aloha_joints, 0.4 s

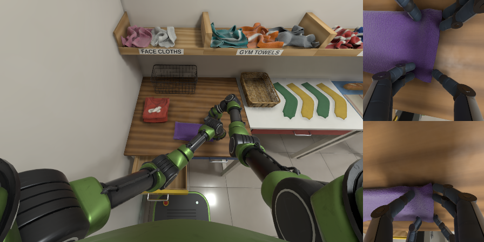R joints 9 34 46 45 -93 89, 612 -212 791, -19 12 -97, -12 -99 -10, 34, tips 0 -26 146, 12 27 146, -12 24 147. L joints -45 28 60 19 -61 121, 508 -202 792, 20 16 -97, -6 -98 -17, 33, tips 0 25 146, 12 -25 147, -12 -25 147. Torso joints 647. Base. Head 0 57. Camera 102 -2 1640, 54 0 -84, 0 -100 0
[-0.785, 0.482, 1.042, 0.328, -1.068, 2.118, 0.26, 0.000, 0.025, 0.146, 0.012, -0.025, 0.147, -0.012, -0.025, 0.147, 0.152, 0.597, 0.796, 0.787, -1.626, 1.554, 0.27, 0.000, -0.026, 0.146, 0.012, 0.027, 0.146, -0.012, 0.024, 0.147, 0.647, 0.000, 0.000, 0.000, 0.000, 0.999]

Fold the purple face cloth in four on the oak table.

[-0.794, 0.503, 1.004, 0.266, -1.091, 2.152, 0.15, 0.000, 0.018, 0.145, 0.012, -0.017, 0.147, -0.012, -0.017, 0.147, 0.162, 0.608, 0.752, 0.843, -1.619, 1.532, 0.18, 0.000, -0.018, 0.146, 0.012, 0.023, 0.147, -0.012, 0.017, 0.147, 0.647, 0.000, 0.000, 0.000, 0.000, 0.998]
